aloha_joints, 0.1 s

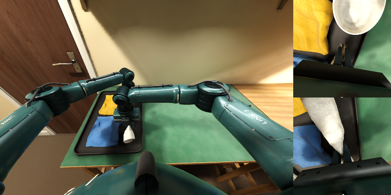R joints 81 -1 -96 83 82 -85 -96, 399 85 850, -1 -3 -100, 1 -100 3, 8. L joints 77 18 -85 66 79 -85 -133, 559 95 850, 0 -2 -100, -1 -100 2, 5. Torso joints 375. Base. Head 0 42. Camera 113 0 1309, 74 0 -67, 0 -100 0
[1.347, 0.320, -1.489, 1.157, 1.381, -1.479, -2.314, 0.05, 1.409, -0.018, -1.678, 1.448, 1.428, -1.478, -1.670, 0.08, 0.375, 0.000, 0.000, 0.000, -0.001, 0.731]

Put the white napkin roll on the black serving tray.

[1.334, 0.316, -1.492, 1.147, 1.374, -1.465, -2.319, 0.03, 1.395, -0.015, -1.687, 1.443, 1.413, -1.464, -1.662, 0.05, 0.375, 0.000, 0.000, 0.000, 0.001, 0.732]
